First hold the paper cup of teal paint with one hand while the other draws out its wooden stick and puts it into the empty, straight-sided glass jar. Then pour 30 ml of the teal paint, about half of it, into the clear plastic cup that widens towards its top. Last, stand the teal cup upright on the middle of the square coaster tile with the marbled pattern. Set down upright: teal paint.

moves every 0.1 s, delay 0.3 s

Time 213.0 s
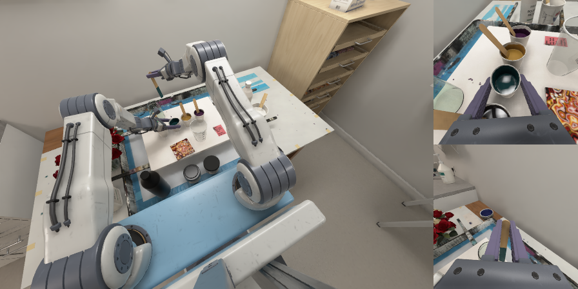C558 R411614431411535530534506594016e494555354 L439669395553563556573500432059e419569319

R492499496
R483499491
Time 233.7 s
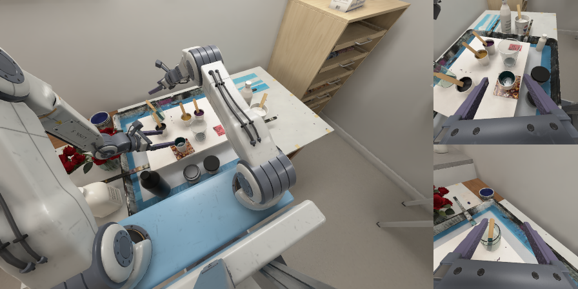C558 R412630427420554527532500595080e492558353 L443639349553563557573500432080e417527297

done
